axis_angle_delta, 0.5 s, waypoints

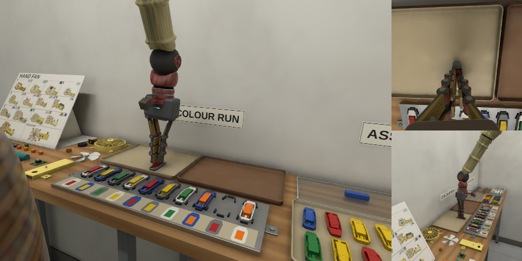R 626 90 38, -1 7 -100, 3 -100 -7, 3. Base. Camera 85 -257 267, 90 38 -22, 40 -92 4

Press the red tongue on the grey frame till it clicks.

position: -0.7 0.0 -1.7; gripper: 0.3
